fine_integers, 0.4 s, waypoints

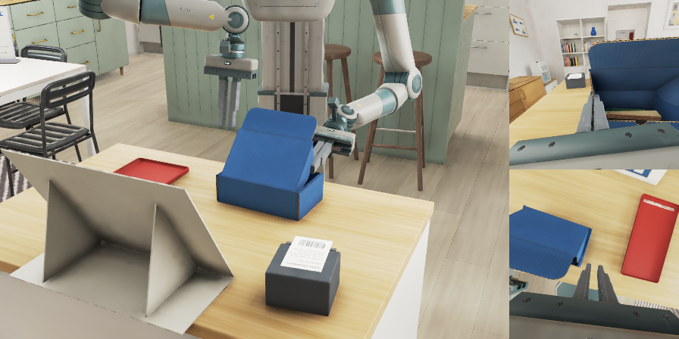R 444 -122 175, 16 -8 -98, -19 -98 5, 16. L 537 104 98, 95 -27 -15, -25 -96 10, 2. Base. Camera 1872 181 674, -90 -15 -40, -15 99 -2
44440,-12185,17506,30538,-2903,2612,1600,53732,10441,9811,22053,-1918,18723,193,0,0,0

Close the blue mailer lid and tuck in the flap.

48836,-8626,22288,31381,7628,-2343,4300,53735,10450,9879,21976,-1890,18822,0,-10,1,-5
